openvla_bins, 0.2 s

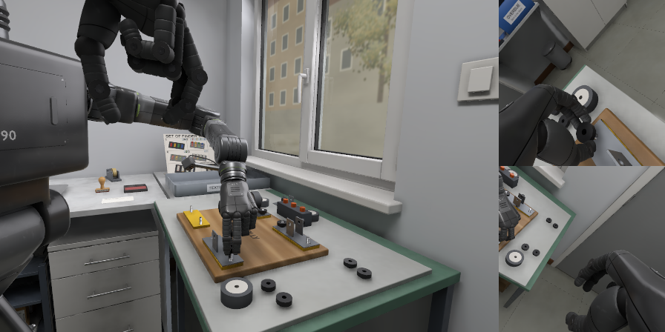R -101 -53 249, -2 99 15, 92 -5 39, 37, tips 15 21 124, 24 72 125, 6 73 125, -10 40 66, -22 39 59. L -41 172 574, 0 99 16, -18 -15 97, 22, tips 15 -29 124, 24 -65 125, 6 -66 125, -10 -43 56, -22 -42 51. Base. Camera 335, 2 -99 -15

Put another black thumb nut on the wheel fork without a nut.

128 128 128 128 128 128 98 128 128 128 128 128 128 128 128 128 128 128 128 128 128 128 128 134 130 128 128 128 18 128 128 128 128 128 128 128 128 128 128 128 128 128 128 128 128 128 128
